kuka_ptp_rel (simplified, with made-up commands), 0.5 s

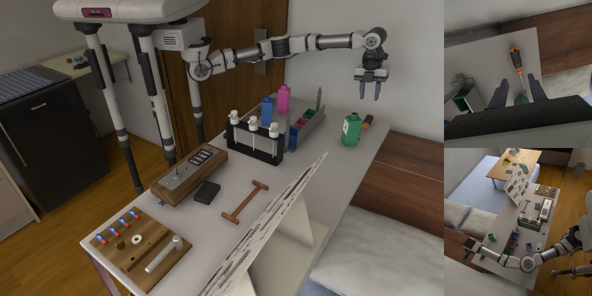R joints -37 96 82 54 92 93 -93, 924 112 128, 13 0 -99, 96 -25 12, 41. Torso joints 619. Base. Camera 820 -1063 679, -35 73 -59, 92 38 -7

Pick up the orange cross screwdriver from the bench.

PTP_REL {A1 1.39, A2 -4.85, A3 1.38, A4 -6.31, A5 0.84, A6 -5.17, A7 4.19}
